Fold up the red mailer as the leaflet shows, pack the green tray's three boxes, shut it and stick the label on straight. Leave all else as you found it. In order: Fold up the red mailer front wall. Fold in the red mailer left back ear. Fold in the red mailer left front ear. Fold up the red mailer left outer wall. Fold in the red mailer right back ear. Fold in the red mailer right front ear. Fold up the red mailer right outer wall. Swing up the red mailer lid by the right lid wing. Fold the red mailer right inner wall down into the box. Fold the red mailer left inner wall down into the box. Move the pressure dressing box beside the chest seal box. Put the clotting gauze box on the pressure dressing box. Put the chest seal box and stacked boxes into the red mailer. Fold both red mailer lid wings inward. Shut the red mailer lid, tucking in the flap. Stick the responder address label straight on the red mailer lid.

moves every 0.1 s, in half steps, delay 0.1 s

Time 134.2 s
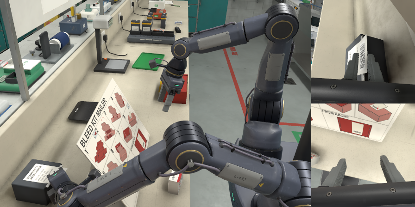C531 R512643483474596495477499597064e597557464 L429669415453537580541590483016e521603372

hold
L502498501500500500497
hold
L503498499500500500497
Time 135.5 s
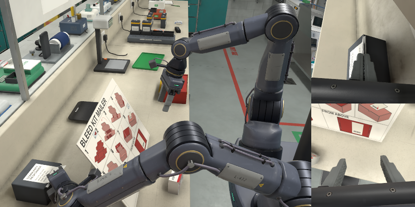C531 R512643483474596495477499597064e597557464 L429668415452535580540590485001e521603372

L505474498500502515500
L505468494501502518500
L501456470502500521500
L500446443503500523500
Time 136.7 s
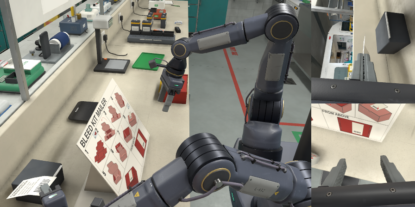C531 R512643483474596495477499597064e597557464 L433648382444513582508599490000e529596353

L590484479
L594488492
L594490496
L594490496
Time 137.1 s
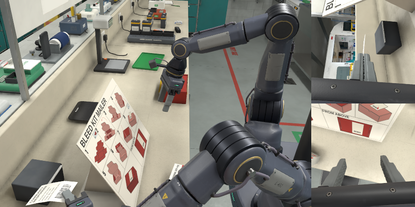C531 R512643483474596495477499597064e597557464 L451645376443513581507599490000e540585349

L596488495
L596490495
L594490496
L596490495
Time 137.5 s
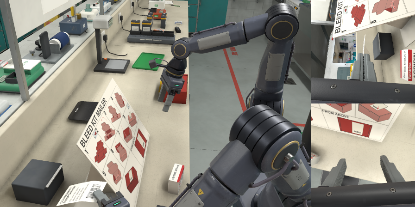C531 R512643483474596495477499597064e597557464 L471642374443513581507599490000e552576347

L594490496
L594490496
L592490495
L588490496
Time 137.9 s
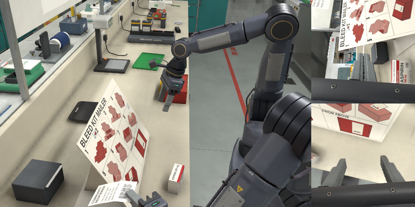C531 R512643483474596495477499597064e597557464 L491640373443513581507599490000e564569346

L558494498
L522498501
hold
hold
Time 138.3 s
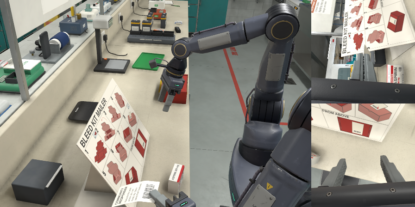C531 R512643483474596495477499597064e597557464 L503639372443513581507599490000e572566346

hold
hold
B499498501
B497491502
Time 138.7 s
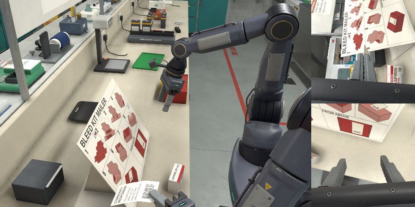C531 R512643483474596495477499597064e597557464 L503639372444513582507599490000e572566346

B495481504
B492471506
B489462507
B486453509
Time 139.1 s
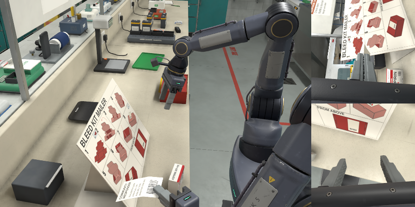C531 R514643489474596495476499597064e599557471 L506639378443513581507599490000e576566352

B485446511
B484442512
B482437513
B481435514
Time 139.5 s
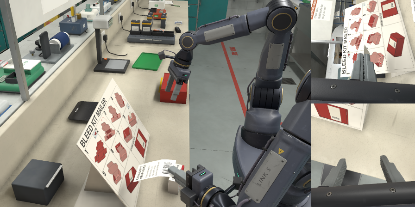C531 R521643507474596494473499596064e606557492 L516639396440513579508599490000e587566372

B482434514
B482434514
B482436513
B483442511
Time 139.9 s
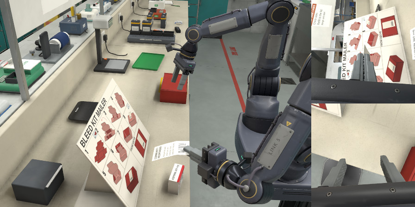C531 R528643530474596493469499595064e615557519 L529639419437513577508599490000e600566398

B485446511
B487453510
B489461508
B491471506
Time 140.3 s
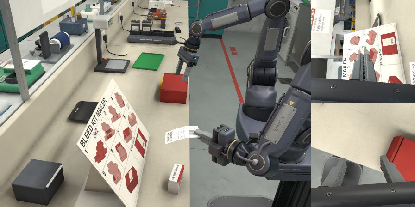C531 R534643550474596492466499594064e620557541 L538639439435513575508599490000e610566420

B494480504
B497491502
B498494501
B496490502
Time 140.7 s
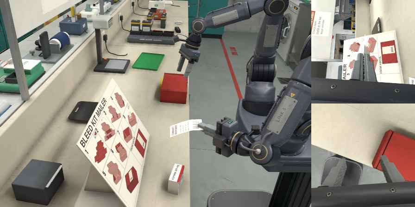C531 R536643558475596491465499594064e623557550 L542639447434513574509599490000e614566429

B491480504
L505496509499500502500 B487470506
L504496506 B482461509
B479455511
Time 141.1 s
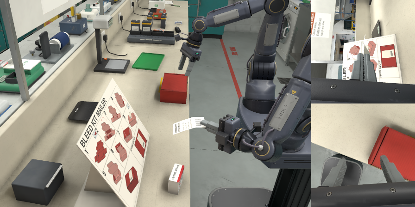C531 R539642564475596491464499593064e626557557 L546639453433512573508599491000e618566436

B476448511
B475443511
B474439512
B473438513
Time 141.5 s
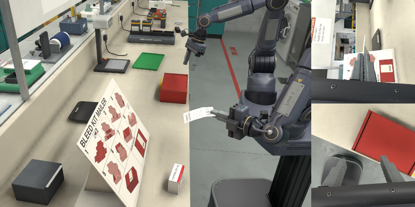C531 R547643582475596491461499592064e634557578 L557639471430512571509599491000e630566457

B472436513
B472437513
B474443512
L494504499 B476445512
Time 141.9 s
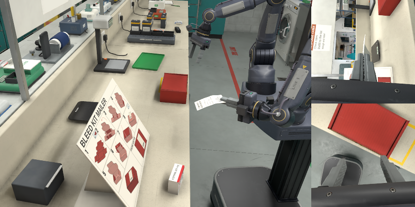C531 R556642606475596489458499591064e642557605 L571639495428512568508599491000e643566484

B480453510
B483460508
B486467507
B490476505
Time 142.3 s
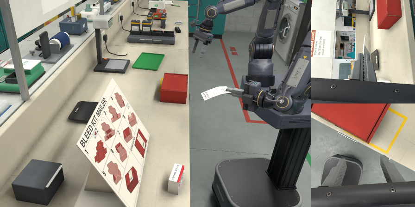C531 R562642624476596489455499589064e648557626 L580639514426512566509599492000e653566505

B494486503
hold
hold
R471502476502486496460 L487506529501502503500 B500500500
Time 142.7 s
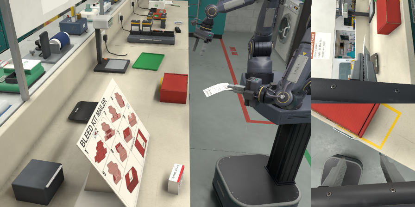C531 R563643630476596488454499589064e650557633 L582639521425512565509599492000e656566512

R444504459502472495460 L471512564500504504500
R428506454503466493460 L463516582498506504500
R429506453503466493500e413532465 L464516580498506504500
R430504451503466493460e415538466 L467514577500506504500
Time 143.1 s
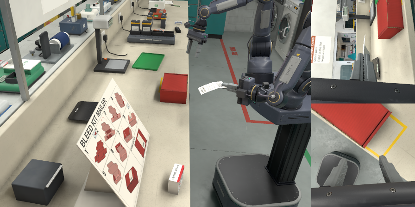C531 R553643623481597487440499580053e638560630 L577642531427511567507599492000e652567512

R432504452501466494461e417544471 L467514577500506504500
R431504453501468494500 L467514577500506504500
R433506454503468493500 L467514577501504503500
R433504454503468493500 L465514577501504503500
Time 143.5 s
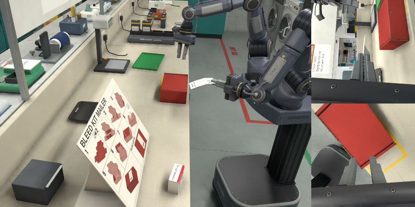C531 R538645612491599485422502563023e620569623 L569645547429508570503600491000e643569513

R436504456502470495500 L465514577500506504500
R461502474501480498500 L466514575500506504500
L467514577500506504500
R502496501 L468514576500504504500
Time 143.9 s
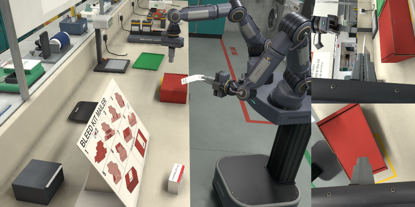C531 R525646603499599487411505545000e604581620 L561649564432506573500600492000e632573515

L467514577498504504500
L465516577498506504500
R501498503 L466514575500506504500
L466516575500506504500
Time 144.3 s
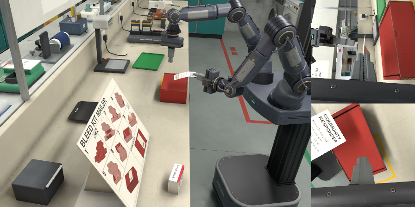C531 R525646603498599487411505545000e604581620 L553652580435504576497600492000e621579521

L466520575500506504500
R502498501 L469534565
L472542551e450544539
L484530530
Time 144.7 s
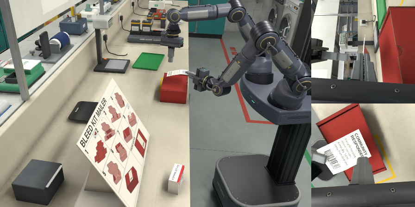C531 R525646603498599487411504545000e604581620 L545658595438502578494600492000e610586528

L497510512499500502500
hold
L503498499500500500500
hold
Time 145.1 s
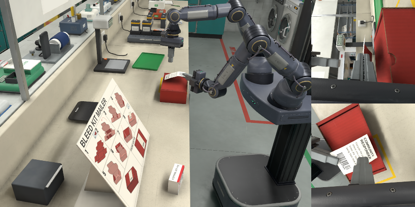C531 R525646603498599487411504545000e604581620 L543662599438502578493599492000e606590531

hold
R504498502
R504498500
hold
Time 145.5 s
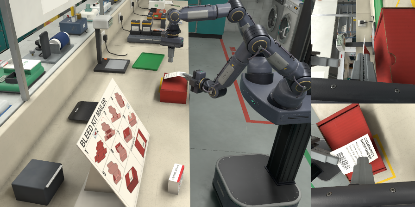C531 R525646603498599487411504545000e604581620 L543662599438502578494599492000e606590531

hold
hold
R501522503 L502510501500500496500
R499546502 L502522501498500490500
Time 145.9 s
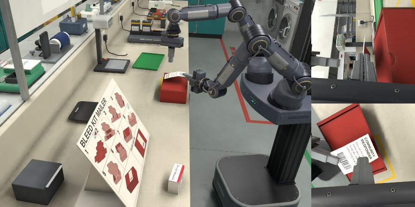C531 R525646603498599487411504545000e604581620 L543662599438502578494600492000e606590531

R497558501 L500530500499500488500
R497556501e486520487 L501526503498502490500
R497556503e486522487 L501516503499500493500
R498554504e484520491 L502504501
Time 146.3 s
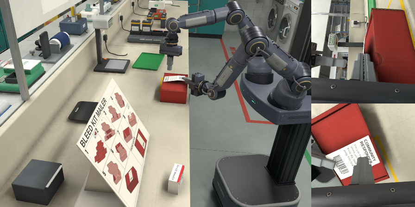C531 R524659603498599487411505545000e602584619 L543668599439508579502600491000e605592532

R499542502 L504500502500500500500
R499530502
R502524501 L502498501
R502522501
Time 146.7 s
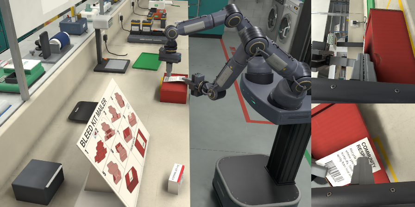C531 R524667604498599487411505545000e600587617 L543668599439508578502600491000e604592532

R502518501
R501514503
R502510501
R502510501
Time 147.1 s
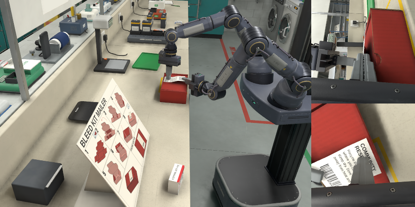C531 R524671604498599486411504545000e599588617 L543668599439508578502600491000e604592532

R502508501
hold
hold
L502496501500500500514
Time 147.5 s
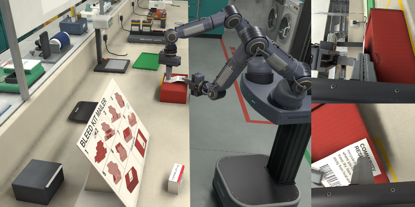C531 R524671603498599487411504545000e599588617 L543668599438508578502600491000e604592532

L502492501
hold
hold
hold
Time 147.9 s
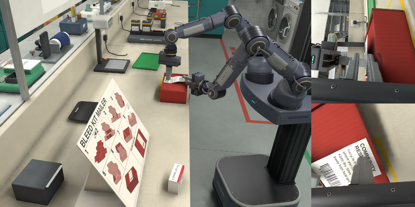C531 R524671603498599487411504545000e599588617 L543667599438509578502600491014e605591532

L506498496
L524494471
R502506501 L545486444
R502496501 L555474433
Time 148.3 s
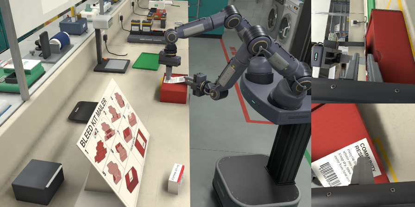C531 R524671603498599487411504545000e599588617 L546666595438509578502600491014e606590530

R509486500 L555464433
R537484497 L551458435
R564490494 L549458441
R551502494e534474489 L532472464
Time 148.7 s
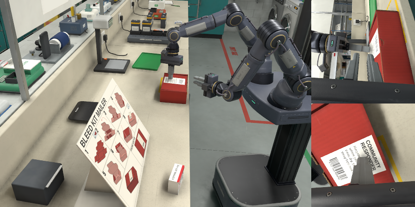C531 R528670603498599487411504545000e602586617 L557659581438509578502600491014e617582521

R520512500e509498491
R501518503e494510495
R499516502e492508499 L500500504
R502510501e495506498
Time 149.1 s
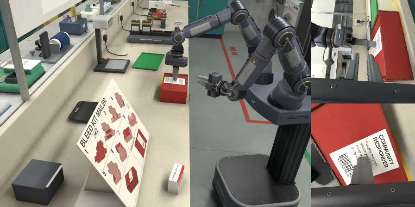C531 R533672602498599487411504545000e606583615 L560657577438509578502600491014e622579519

R502508501
R506496501
R515482500
R544482496
